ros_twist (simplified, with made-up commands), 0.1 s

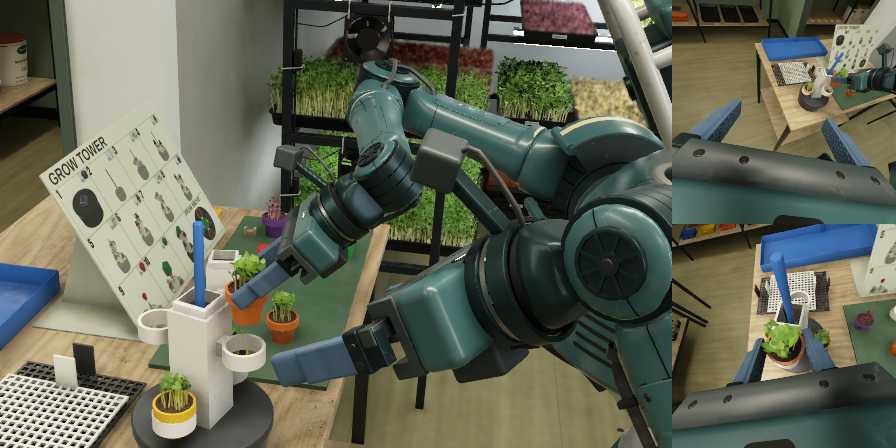R 477 -106 266, 73 -6 -68, -8 -100 0, 49. L 384 271 439, 63 -54 -56, -66 -75 0, 110. Base. Camera 424 759 737, -5 -91 -41, -100 3 4

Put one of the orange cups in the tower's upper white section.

right_twist: {linear: {x: 0.007, y: 0.012, z: -0.054}, angular: {x: 0.00, y: 0.00, z: 0.00}}
right_gripper: {position: 0.048}
left_twist: {linear: {x: 0.000, y: 0.000, z: 0.000}, angular: {x: 0.00, y: 0.00, z: 0.00}}
left_gripper: {position: 0.110}
cmd_vel: {linear: {x: 0.000, y: 0.000}, angular: {z: 0.00}}
